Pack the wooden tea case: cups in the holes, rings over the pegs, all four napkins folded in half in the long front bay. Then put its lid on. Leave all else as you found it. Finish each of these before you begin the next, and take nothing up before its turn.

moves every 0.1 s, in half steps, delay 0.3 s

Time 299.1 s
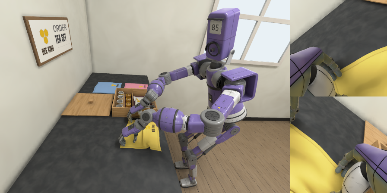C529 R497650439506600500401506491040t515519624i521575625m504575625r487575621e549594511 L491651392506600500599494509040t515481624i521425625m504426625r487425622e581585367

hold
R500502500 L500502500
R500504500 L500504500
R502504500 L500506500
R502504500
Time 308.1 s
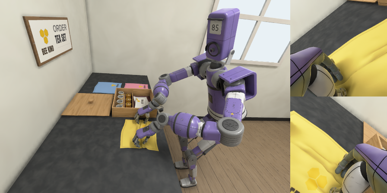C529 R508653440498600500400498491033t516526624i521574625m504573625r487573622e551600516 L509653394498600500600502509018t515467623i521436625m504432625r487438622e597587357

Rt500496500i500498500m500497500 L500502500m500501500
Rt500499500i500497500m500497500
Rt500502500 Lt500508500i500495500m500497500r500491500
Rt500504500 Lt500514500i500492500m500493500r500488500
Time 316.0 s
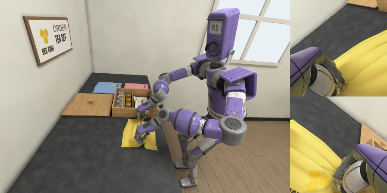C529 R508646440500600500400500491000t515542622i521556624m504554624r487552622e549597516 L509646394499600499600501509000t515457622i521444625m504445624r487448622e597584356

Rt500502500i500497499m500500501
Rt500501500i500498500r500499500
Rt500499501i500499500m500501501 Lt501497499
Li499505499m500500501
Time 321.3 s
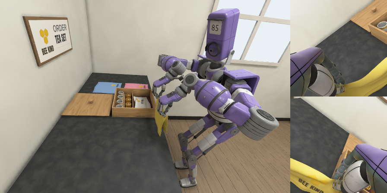C529 R530601447501600500401501489000t515542623i521554625m504551624r487549622e542561524 L535601402501600500599499510000t515458623i521446625m504448624r487451622e609567349

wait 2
B500497500
B499493500
L500500504500498500500 B498489500
B497485500
B496481500
R500500502 B496478500
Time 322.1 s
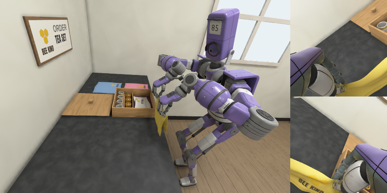C529 R530601448501600500401501489000t515542623i521554625m504551624r487549622e542561525 L535601403501600500599499510000t515458623i521446625m504448624r487451622e609567350

B496474500
B495471500
B495469500
B494467500
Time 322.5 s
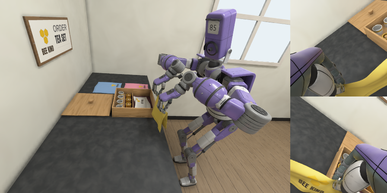C529 R531601456501600500401501489000t515542623i521554625m504551624r487549622e543561534 L536601412501600500599499511000t515458623i521446625m504448624r487451622e609567358

L500498500 B494466500
B494464500
B494463500
B493463500
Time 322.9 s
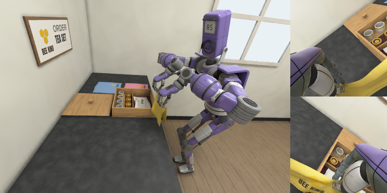C529 R532601470501600500401501489000t515542623i521554625m504551624r487549622e543561547 L537601426501600500599499511000t515458623i521446625m504448624r487451622e610567372

B493462500
B494463500
B494464500
B494465500
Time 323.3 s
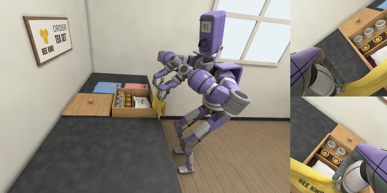C529 R533601487501600500401501489000t515542623i521554625m504551624r487549622e545561564 L537601442501600500599499511000t515458623i521446625m504447624r487451622e611567388

B494466500
B494468500
B495471500
B495474500
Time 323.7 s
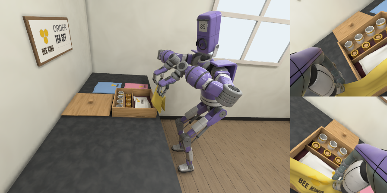C529 R534601503501600500401501489000t515542623i521554625m504551624r487549622e545561580 L538601458501600500599499511000t515458623i521446625m504448624r487451622e612567405

B496478500
B497481500
B497484500
B498488499
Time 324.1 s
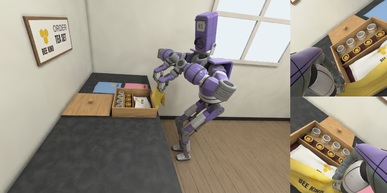C529 R535601516501600500401501489000t515542623i521554625m504551624r487549622e546561593 L539601472501600500599499511000t515458623i521446625m504448624r487451622e613567418

B499492499
B499496500
Rt502512496
hold
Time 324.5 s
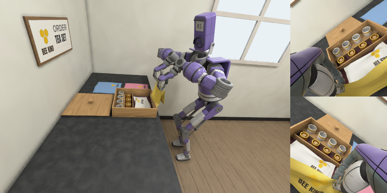C529 R535601524501600499401501489000t514542623i521554625m504551624r487549622e547561601 L540601479501600500599499511000t515458623i521446625m504448624r487451622e613567425

hold
Rr500499500
hold
hold
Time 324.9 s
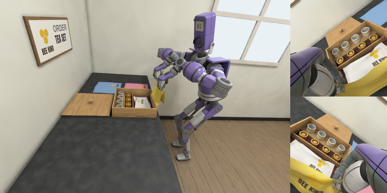C529 R535601524501600500401501489000t514542623i521554625m504552625r487549622e547561602 L540601480501600500599499511000t515458623i521446625m504448624r487451622e613567426

hold
hold
R500508500 L500508500
R500518500 L500518500
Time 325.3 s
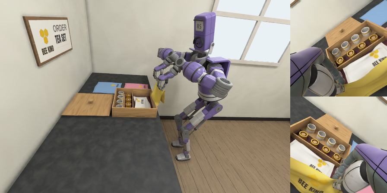C529 R535601524501600500401501489000t514542623i521554625m503552625r487548622e547561602 L540601480501600500599499511000t515458623i521446625m504448624r487451622e613567426

R498528500 L498528498
R496534500 L496534498
R494542498500500502500 L494540498
R490544499 L490542499500500502500
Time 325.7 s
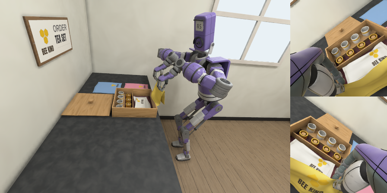C529 R535603524501600500401501489000t514542623i521554625m503552625r487548622e547562602 L540603480501600500599499511000t515458623i521446625m504448624r487451622e614567426

R482542497 L482544497
R474536498 L474538498
R466532498e500508504 L468532496
R462528496 L464526496
